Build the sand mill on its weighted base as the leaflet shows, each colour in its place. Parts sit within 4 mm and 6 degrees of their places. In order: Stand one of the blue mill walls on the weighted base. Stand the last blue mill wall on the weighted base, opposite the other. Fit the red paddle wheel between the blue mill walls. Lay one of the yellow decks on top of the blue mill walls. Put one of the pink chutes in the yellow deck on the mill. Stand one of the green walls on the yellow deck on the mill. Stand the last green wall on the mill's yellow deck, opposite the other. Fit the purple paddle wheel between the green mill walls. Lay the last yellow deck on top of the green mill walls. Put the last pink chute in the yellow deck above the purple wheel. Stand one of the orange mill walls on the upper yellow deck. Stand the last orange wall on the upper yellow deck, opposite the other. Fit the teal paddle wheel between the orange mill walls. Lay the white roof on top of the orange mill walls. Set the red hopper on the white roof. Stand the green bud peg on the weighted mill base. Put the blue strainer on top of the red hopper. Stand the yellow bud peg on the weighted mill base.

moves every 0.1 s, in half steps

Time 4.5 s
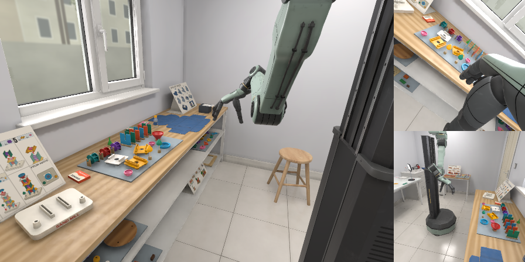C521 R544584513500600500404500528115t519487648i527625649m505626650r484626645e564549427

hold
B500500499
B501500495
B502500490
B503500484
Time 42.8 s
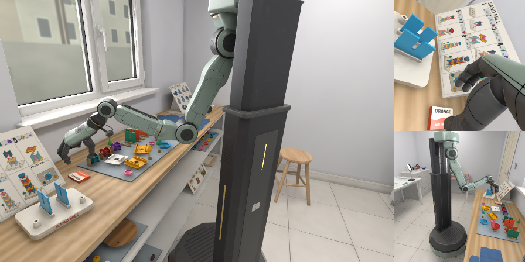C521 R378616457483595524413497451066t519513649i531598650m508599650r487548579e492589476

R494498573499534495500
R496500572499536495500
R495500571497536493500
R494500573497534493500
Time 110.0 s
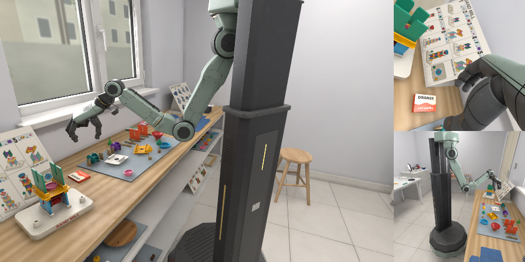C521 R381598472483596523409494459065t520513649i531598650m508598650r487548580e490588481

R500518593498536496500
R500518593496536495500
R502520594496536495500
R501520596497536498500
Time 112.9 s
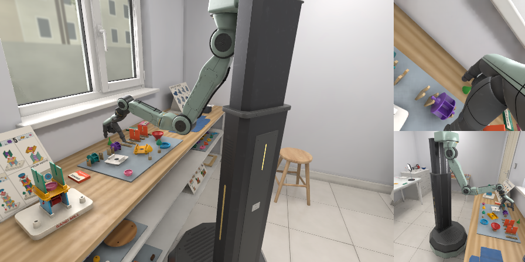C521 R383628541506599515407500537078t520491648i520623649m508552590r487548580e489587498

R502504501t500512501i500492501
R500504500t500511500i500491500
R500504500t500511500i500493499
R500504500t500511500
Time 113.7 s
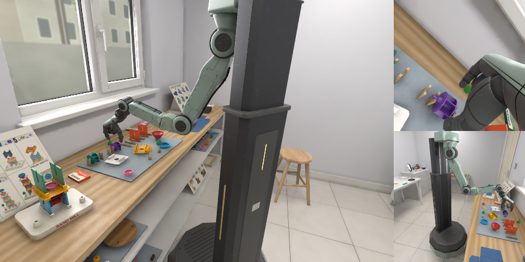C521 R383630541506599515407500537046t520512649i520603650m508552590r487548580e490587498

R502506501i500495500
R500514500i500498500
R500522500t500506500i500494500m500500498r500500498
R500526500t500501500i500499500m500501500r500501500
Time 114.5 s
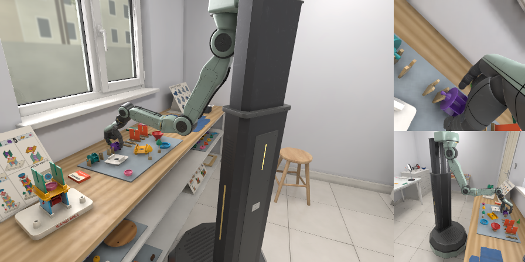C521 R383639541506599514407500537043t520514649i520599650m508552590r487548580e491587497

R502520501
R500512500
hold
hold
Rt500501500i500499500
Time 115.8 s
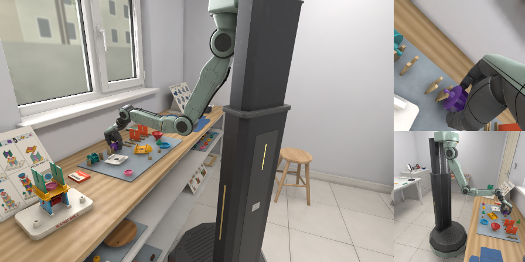C521 R383641541506599514407500537027t519523649i520587650m508552590r487548580e491588497

Rt500504500i500495500
Rt500504500i500495500
Rt500504500i500495500
Rt500504500i500495500
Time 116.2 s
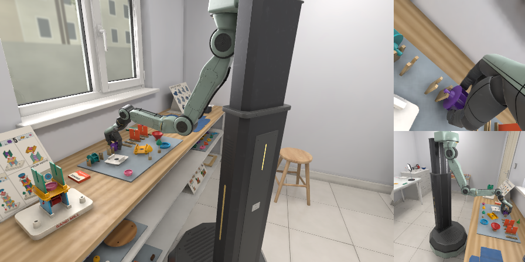C521 R383641541506599514407500537020t520528649i520582650m508552590r487548580e491588497

Rt500504500i500495500
Rt500501500i500498500
Rt500505499i501495499m500500498r500500499
Rt500506498i501494498m500500496r500500496
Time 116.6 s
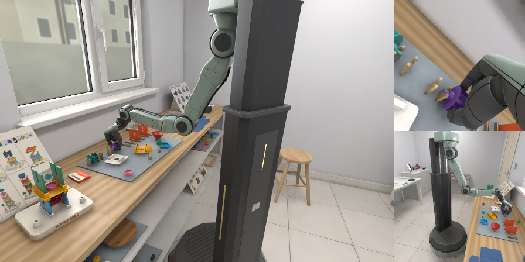C521 R383641541506599514407500537016t520530649i521579650m508552589r487548579e491588497

R500492500t500507499i501493499
R500480500i501494499m500500496r500500496
R501468498m500500496r500500497
R499458497m500500496r500500497
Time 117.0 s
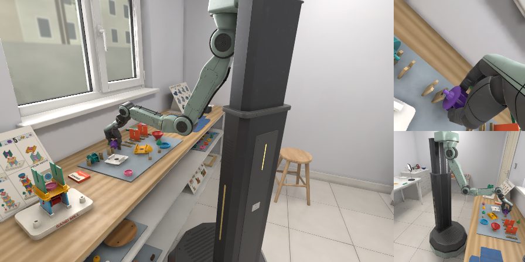C521 R384636541506599514407500537015t519531649i521578650m508552584r487548574e491588497

R499442486m500500496r500500497
R497426470500502500500t501505499m500500496r500501497
R496424449t501506499i500494499
R495428430500504500500t501508498i500493498m500501497r500501498
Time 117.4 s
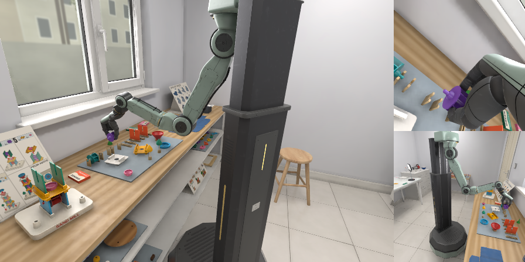C521 R383621533505599514408499538015t520531649i521578650m508552579r487549571e490587495

R495438415500504500500t501509498i501491498r500501498
R493448410501504498500t501510498i502490497m500501498r500501498
R494456405501504498500t501511498i502489497m500501498r500501498
R493462403500504500500t501512498i501488497r500501498
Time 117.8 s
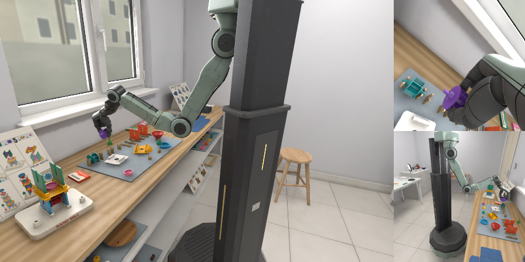C521 R382609513505599515409498542014t520532648i521577650m508554577r487551568e487587489

R494466401500504500500i501489497
R494466401500506500500t501512497
R492470400500506500500
R492472400500504500500
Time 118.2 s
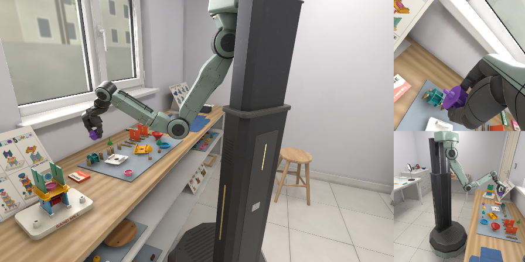C521 R380602491505599516411497545014t520532648i521577650m508554576r487551567e483585480

R492474400499504502500
R495474399499504502500
R495476399502504501500
R493478398502506501500
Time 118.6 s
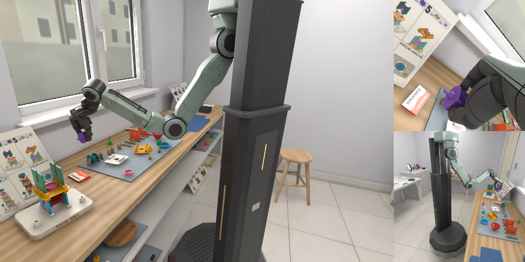C521 R378597468504599516413495548014t520532648i521577650m508554576r487551567e479582470

R493480398
R492480400500504500500
R492480400499504502500
R493482398499504502500
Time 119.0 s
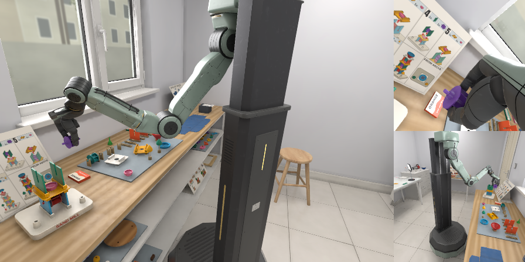C521 R377593446503599516414494551014t520532648i521577650m508554576r487551567e474576458

R495486399500504500500
R494488396499504502500
R494494396
R493500398500502500500
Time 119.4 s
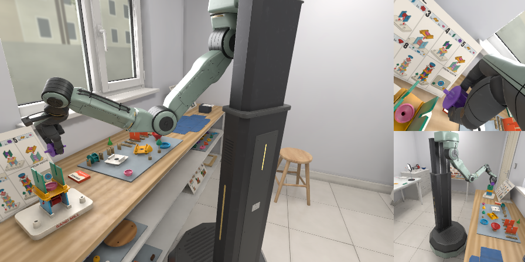C521 R375591423503599517416494554014t520532648i521577650m508554576r487551567e470567445

R495514415502502501500
R496528437
R496536463
R499534486497500501500
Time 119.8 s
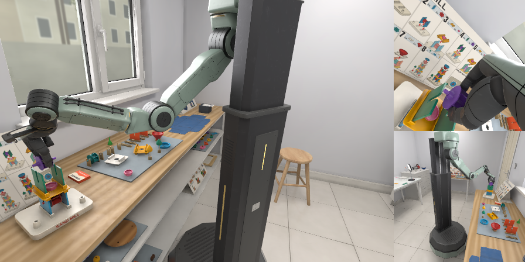C521 R374597410503598518416493554014t520532648i521577650m508554576r487551567e468561437

R501524498
Rt500508499i501491498r500501500
Rt501504499i501495499
Rt500504499m500500501r500500501
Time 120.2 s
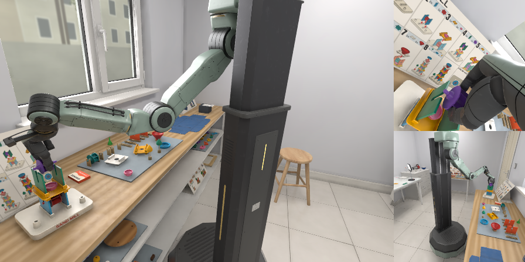C521 R374599410503599517416493555015t520531648i521577650m508554576r487552567e469561437

Ri501496499m500499502r500499502
R499504502
R499508502500502500500
R502512501
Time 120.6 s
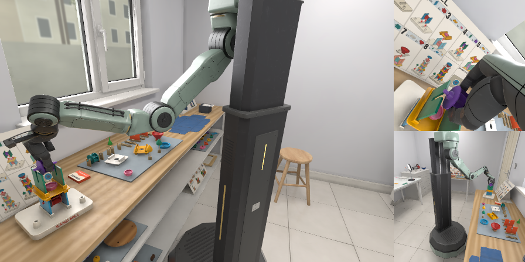C521 R374601411503599517417493555015t519531648i521577650m508553578r487551569e469561437

R500512500
R500514500
R502518501
R502522501
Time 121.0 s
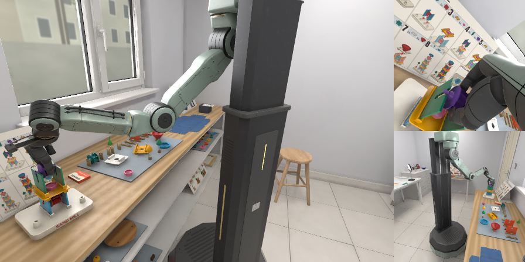C521 R374605411503599517417493555015t519531648i521577650m508553578r487551569e469562438

R500522500
R500522500
R502524501
R502522501
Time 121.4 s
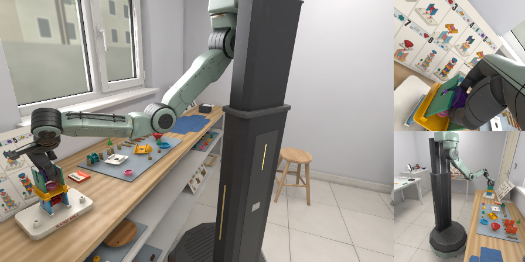C521 R375610411503599517417493555015t519531648i521577650m508553578r487551569e470563438

R500520500
R500514500
R500506500
hold
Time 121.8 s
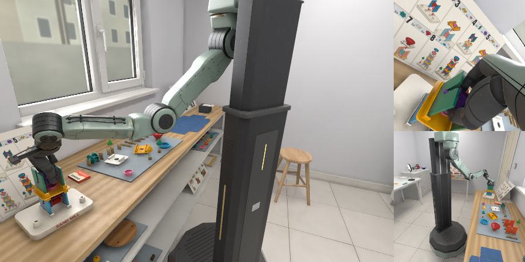C521 R374612411503599517417493555015t519531648i521577650m508553578r487551569e470563438

hold
Rt501503500i500497500
R500496500t500501500i500499500
Rt500499500i500501500
hold
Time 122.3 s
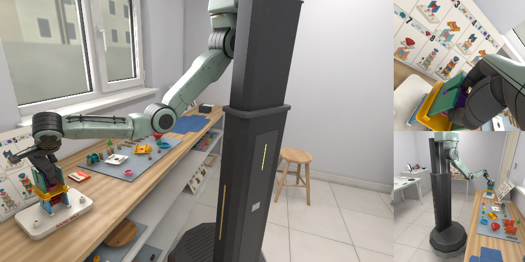C521 R374612411503599517417493555016t520530648i521578650m508553578r487551569e470563438

Rt500499500i500501500
Rt500499500i500501500
R500498500t500496500i500504500
Rt500491500i499511500m500499504r500499504
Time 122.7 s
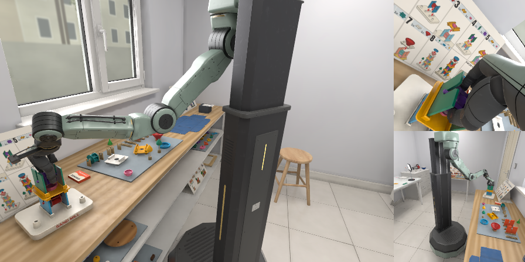C521 R374612411503599517417493555020t519528648i521581650m508553578r487551569e470563438

Rt500488500i499513500m500500507r500499506
R502496501t500488500i499513500m500499508r500498508
R502484501t500489500i499511500m499500507r500499506
R500470500503500499500t500489500i500511500r500499504
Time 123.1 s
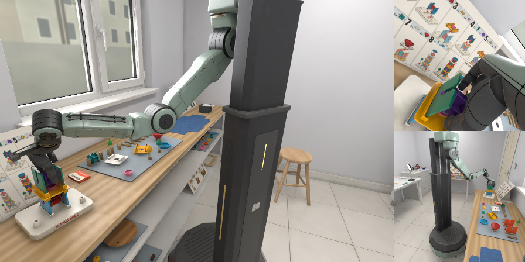C521 R375609411503598517417493555042t519513648i519598650m508552587r487549578e470563438

R500454500t500489500i500511500m500500503
R502444501500500500500i500508500r500500501
R505444515t500497500m500500501r500500501
R511450532
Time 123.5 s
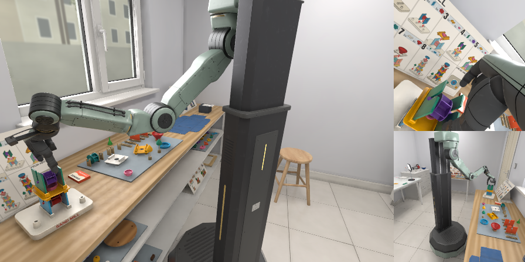C521 R375598413503598517417493555056t519505648i519607650m508552589r487549579e469562438

R519462553498496499500
R525472568498492499500
R530480583498490499500
R533486594498490499500
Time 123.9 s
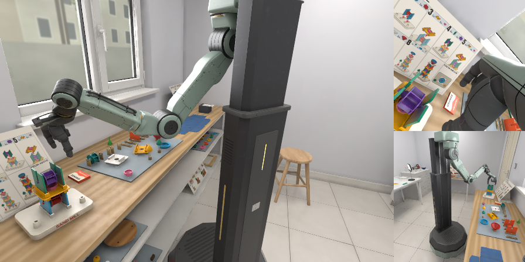C521 R381592429502599515414494550055t519505648i519607650m508552590r487549580e474571447

R536494600498488499500
R536498600498486499500
R536502600498484499500
R536506600498484499500
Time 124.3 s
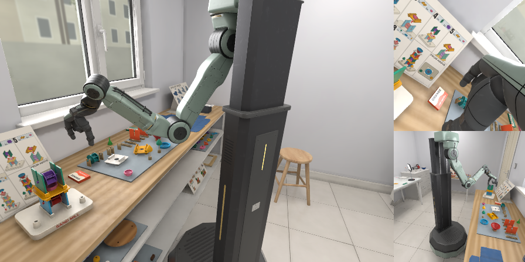C521 R389591451500599513408495540055t519505648i519607650m508552590r487549580e483582461

R536510600497484498500
R535512598496484500500
R535514598496484500500
R535516598497482498500
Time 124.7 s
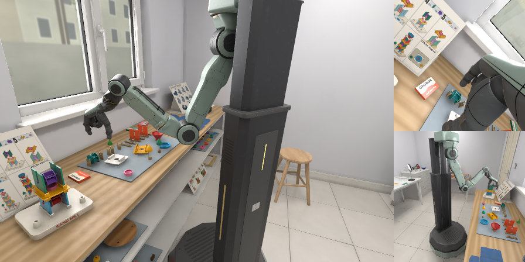C521 R397594472499600510404496527055t519505648i519607650m508552590r487549580e493589475

R533518597497482498500
R535522598496484500500
R535524598496484500500
R533526597497482498500
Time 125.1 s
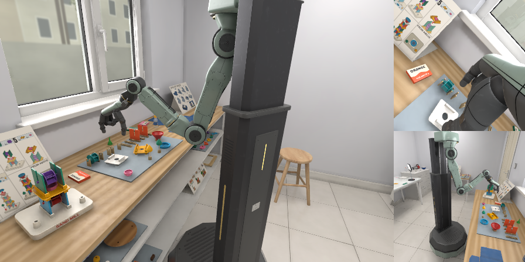C521 R404599494498600506401497514055t519505648i519607650m508552590r487549580e504593484

R533528597498482499500
R534530595498484499500
R534534592497484498500
R532536591497484498500
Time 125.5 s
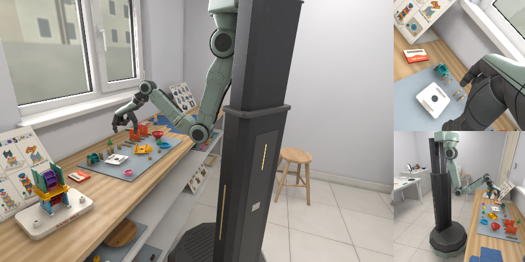C521 R412606515498600503400498500055t519505648i519607650m508552590r487549580e510595491

R532540591497486498500
R530546590498486499500
R529552585498488499500
R529558580499488497500
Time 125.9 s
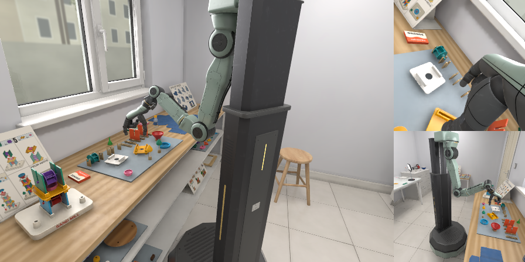C521 R418617534499600500401499489055t519505648i519607650m508552590r487549580e513594496

R525566571499490497500
R518574555498494499500
R513568533
R506550513
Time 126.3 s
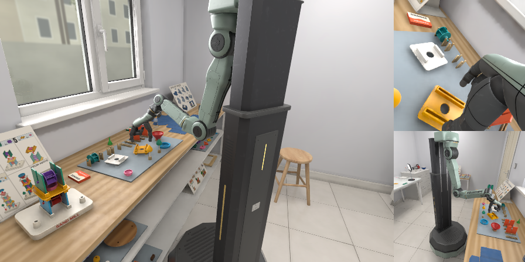C521 R422632544500600499401500485055t519505648i519607650m508552590r487549580e514594499

R501528503503500499500
R498510499
R500502500
hold
hold
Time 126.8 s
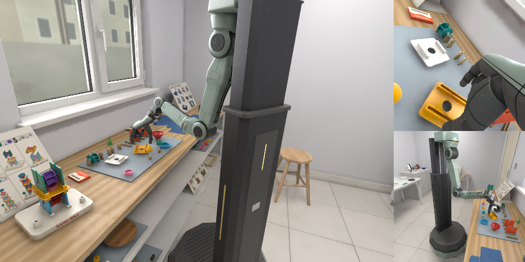C521 R422634544500600500401500485055t519505648i519607650m508552590r487549580e514594498

Rt500499500i501502500m500500501
Rt500495501i503507501m499502516
Rt500489501i507509501m498515540
Rt500485499i507513499m499551555
Rt501488498i508510499m501563542
